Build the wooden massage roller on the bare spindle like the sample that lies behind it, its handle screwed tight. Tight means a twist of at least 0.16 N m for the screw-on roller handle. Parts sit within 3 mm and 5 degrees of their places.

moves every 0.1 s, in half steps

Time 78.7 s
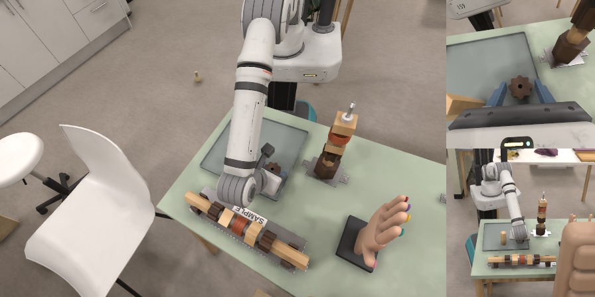C555 R514657337542571557580500441056e512567379

R500500500500500500460
R500498500500500500460
R500498500500500500490
R500486500500502500490
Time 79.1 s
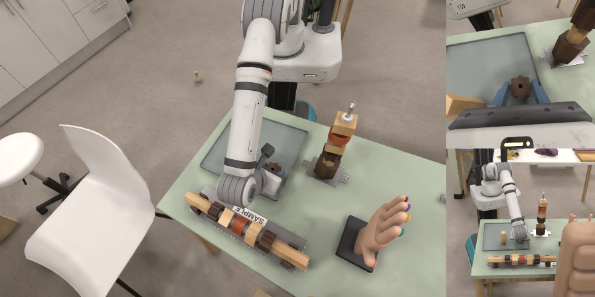C555 R514657337542571557580500441047e512567379

R502460501500504500490
R506432500500512500500
R515412498500526500500
R520402498500540500500
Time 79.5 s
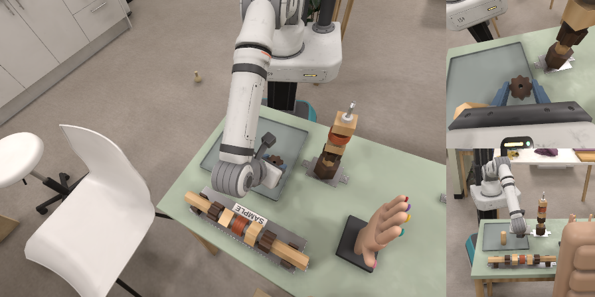C555 R516645336547571552574500433047e512559383

R524400497500550500500
R527400496500556500500
R525402493500556500500
R525402493501556498500
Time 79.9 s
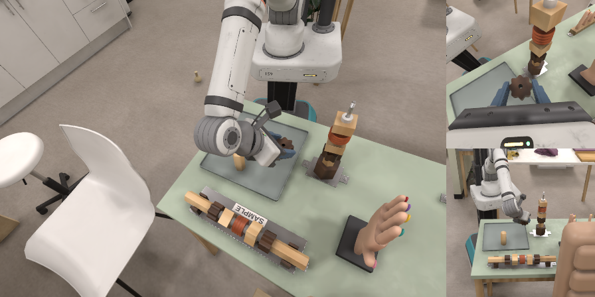C555 R521624336563571530543500410047e512541396

R523402493501556498500
R523400493500556500500
R521400492500556500500
R523402493498556499500
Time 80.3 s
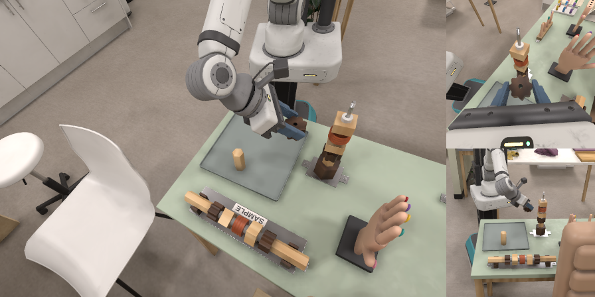C555 R526603334570571502503500400047e516525412

R525404493498556499500
R539414496500550500500
R557430499500542500500
R571454501500530500500
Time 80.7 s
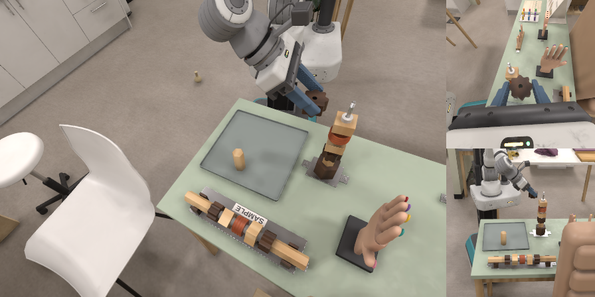C555 R536584333566571474463500407047e527512433

R580478506500516500500
R575496507501506498500
R565504506
R545504504
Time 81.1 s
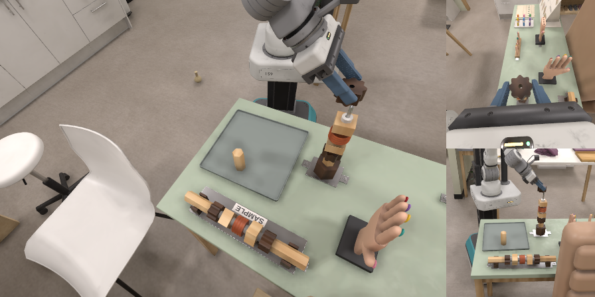C555 R551583334565571471459500409047e531510437

R522502503
hold
hold
R500510500
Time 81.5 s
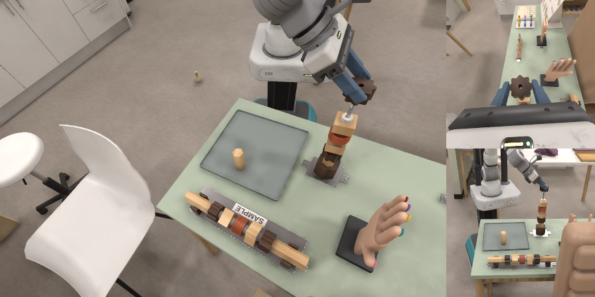C555 R552583334565571471459500409047e532510437

R500520500
R500522500
R500518500
R499510502
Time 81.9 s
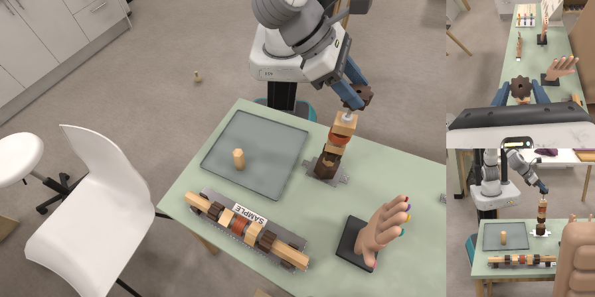C555 R552587334565571471459500409047e531511435

R500504500499502502500
hold
R500498500500500500500
hold
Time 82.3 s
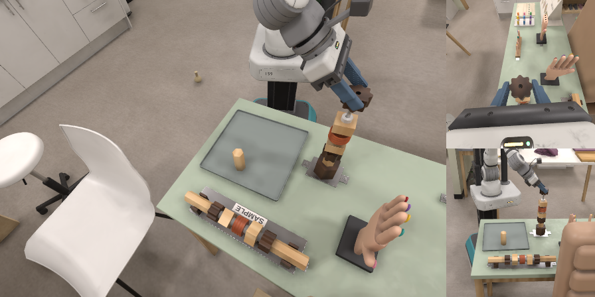C555 R553588334564571471459500409047e532510435

hold
R503504499502500507500
R507512498505500512500
R507516498505500510500
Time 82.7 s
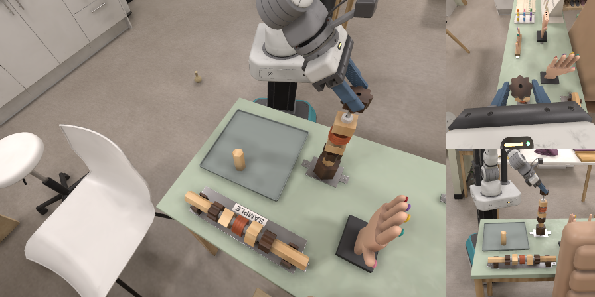C555 R553589334561574472459500409047e532511435

R502518501501500503500
R496526501497500495500
R493534502495500490500
R495532503497500491500
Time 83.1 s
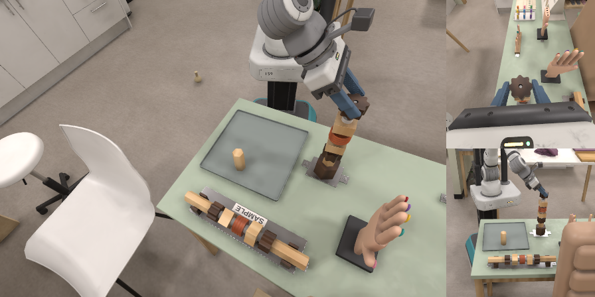C555 R553596334563572471459500409047e531512432

R497524503497500495500
R499512502
hold
hold
R500502500500500500511
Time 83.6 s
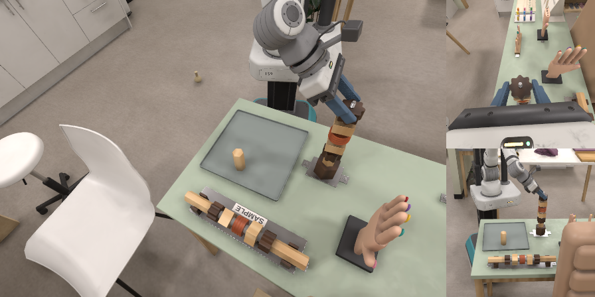C555 R552598334564571471459500409047e531512432

hold
hold
R501500498
R497496501
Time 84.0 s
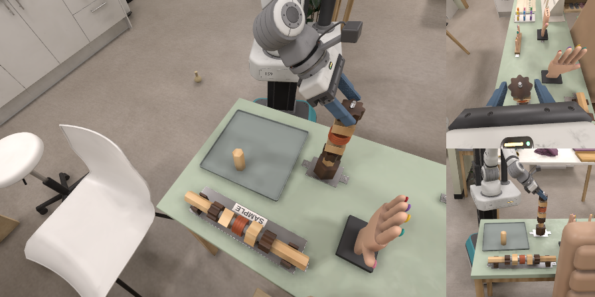C555 R552598334564571471459500409058e531512431

R475490513
R446482525
R413474537499494502500
R394474544496484505500
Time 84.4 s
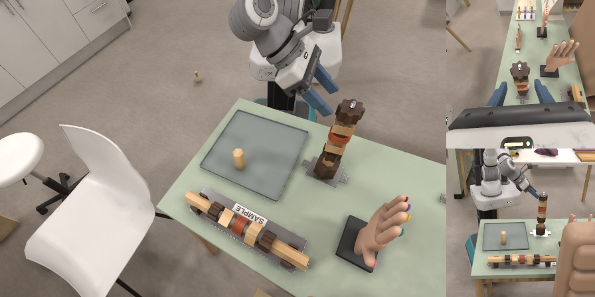C555 R539594340565571472461499408058e528511435

R401496536487458515500
R417520522478430522500
R432536508476416528500
R440540504474414530500
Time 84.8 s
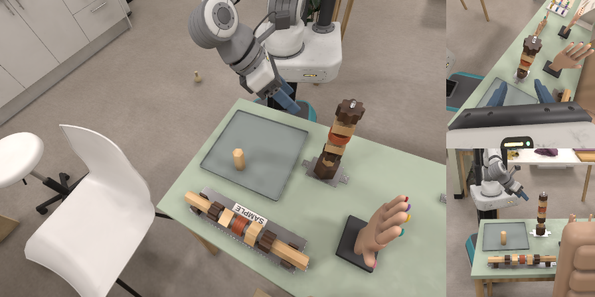C555 R522598344561579492512482402058e521514429

R444540503474414530500
R445540501474414530500
R441540500474414530500
R441538500474416528500
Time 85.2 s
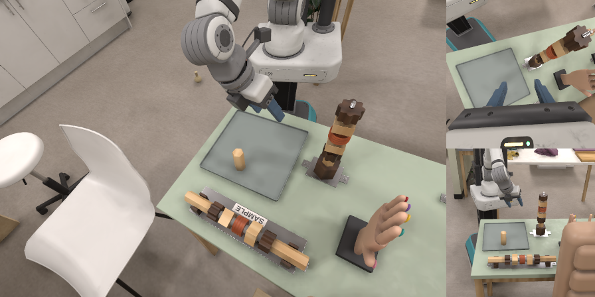C555 R510606345542590509570474434058e518519420

R440538498474416528500
R441542494474416530500
R441546494474416530500
R441556494474416530500
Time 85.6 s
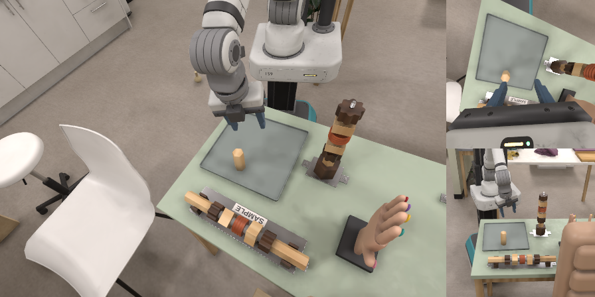C555 R497616344516598509599485492058e518521418

R446578491477422526500
R454594492480432523500
R472590495487458515500
R488570498494484506500
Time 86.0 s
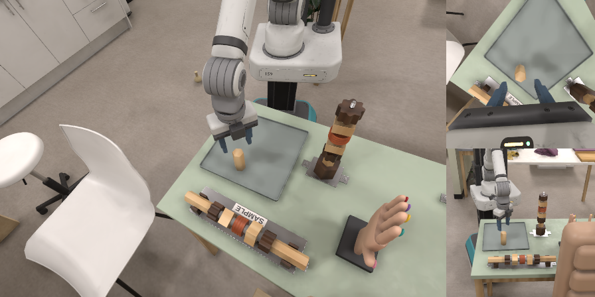C555 R489635342500600501594500534058e517524413

R498540499497496501500
R500514500
hold
hold
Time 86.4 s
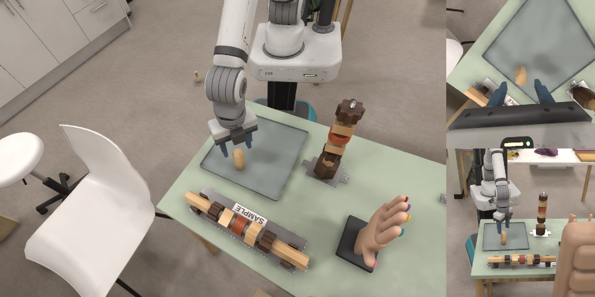C555 R489637342500600500594500534058e516525413

R502524501500502500490
R501548503500504500500
R501568503
R500574500
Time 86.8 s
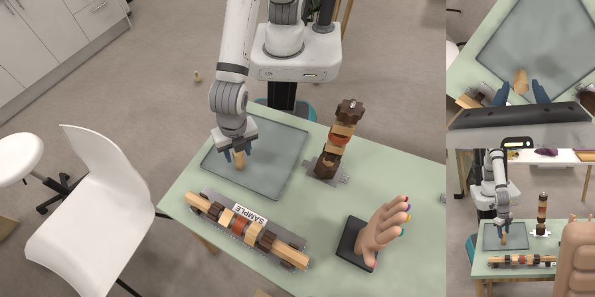C555 R489650343500600500594500533048e514529407

R502568501
R500554500
R499530502
hold
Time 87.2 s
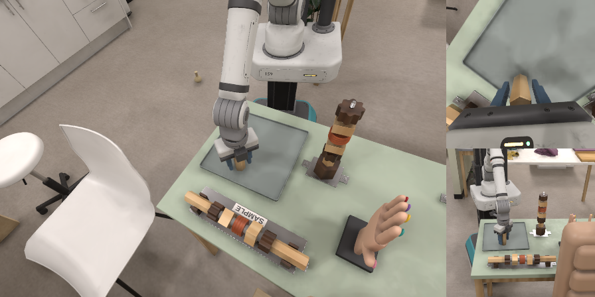C555 R489657343500600500594500533048e513533404

hold
hold
R500500500500500500460
R500500500500500500460
R500500500500500500460
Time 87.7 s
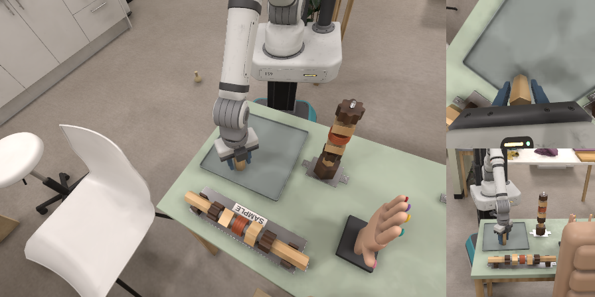C555 R489657343500600500594500533040e513533404

R500498500500500500460
R500498500500500500465
hold
R502496501500498500500
R504472501500482500500
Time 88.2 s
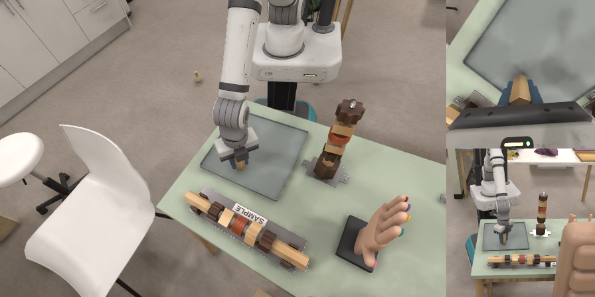C555 R489657343500600500594500533029e513533404

R508444501500464500500
R527418500500446500500
R548406501500432500500
R567398500500422500500
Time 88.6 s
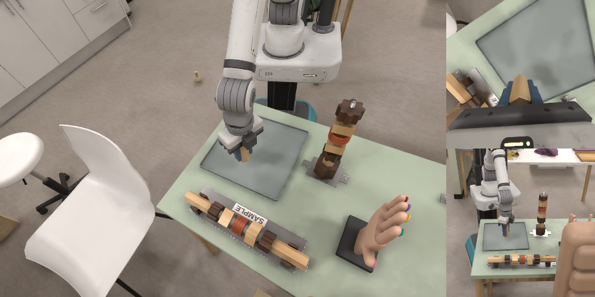C555 R495642343500600500576500565029e518525411

R575396503500418500500
R579396502500416500500
R579396502500416500500
R579396502501416498500
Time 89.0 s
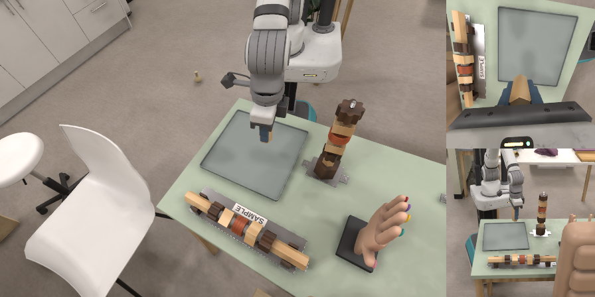C555 R511620343499600500524500597029e528516423

R579396502501416498500
R579398502500416500500
R579398502500416500500
R584406501500416500500
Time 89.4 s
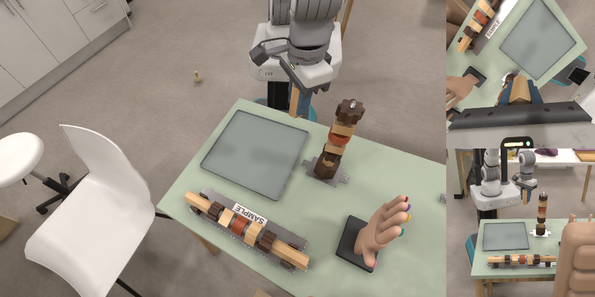C555 R528598343499600500463500593029e535512432

R590420501501420498500
R594444502503430499500
R594466502500440500500
R582484501500454500500
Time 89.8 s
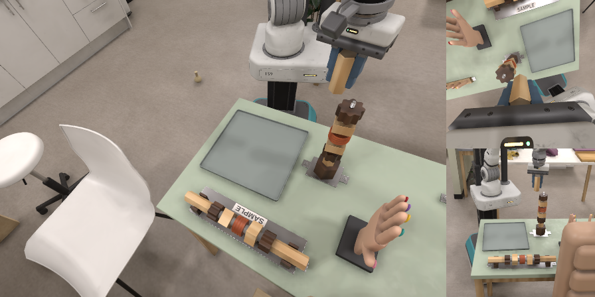C555 R550585344499600500419500558029e542511435

R563494501501468498500
R535500501501484498500
hold
hold
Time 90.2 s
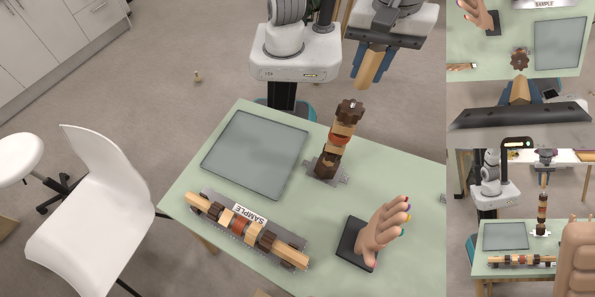C555 R556584344500600500413500549029e543511435

hold
hold
hold
R490502484
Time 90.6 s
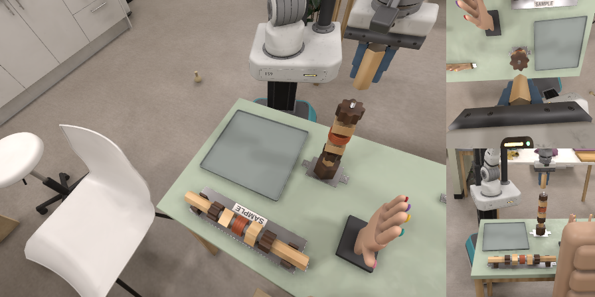C555 R556584344500600500413500550029e543511435

R482502469
R477504461
R479504466
R486508477
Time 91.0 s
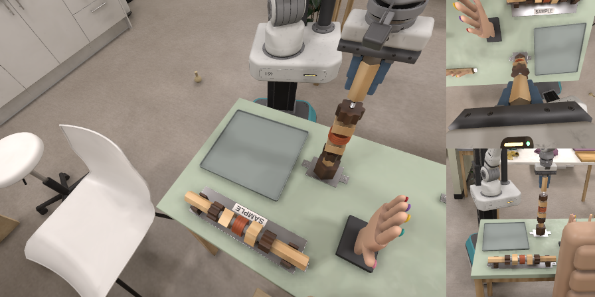C555 R551585336500600500413500550029e542513428

R493512487
R499514497
R499512502
R499508502
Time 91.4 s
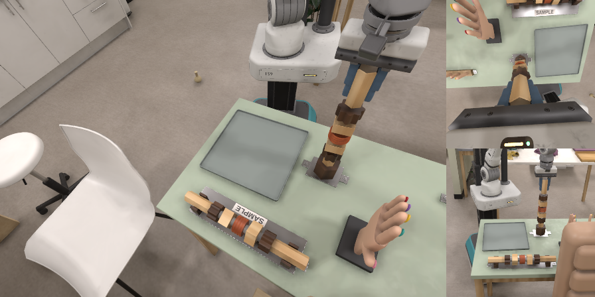C555 R551588336500600500413500550029e542514427

hold
hold
hold
R500504500
R500508500500504500500
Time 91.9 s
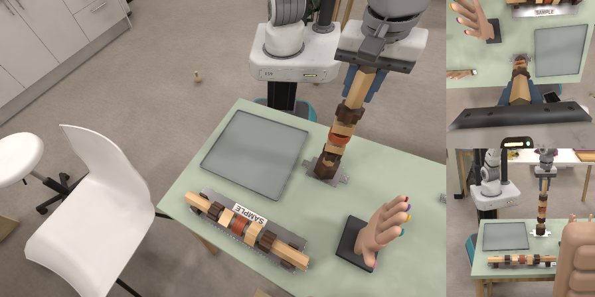C555 R551589335500600500413500550029e542514427

R500508500500526500500
R500508500500554500500
R500508500502586501500
R500508500502608501500
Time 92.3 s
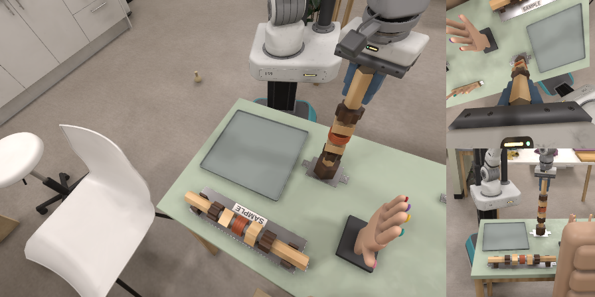C555 R551589335500600500445500583029e542514426

R500508500500620500500
R499508502500624500500
R499508502502624501500
R500508500502624501500
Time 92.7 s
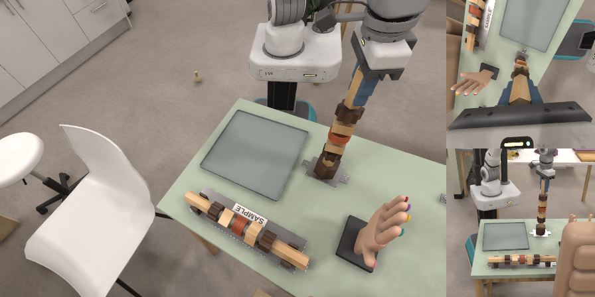C555 R551589335500600499519501598029e542514427

R500508500502624501500
R499508502502624501500
R499508502502624501500
R499508502502624501500
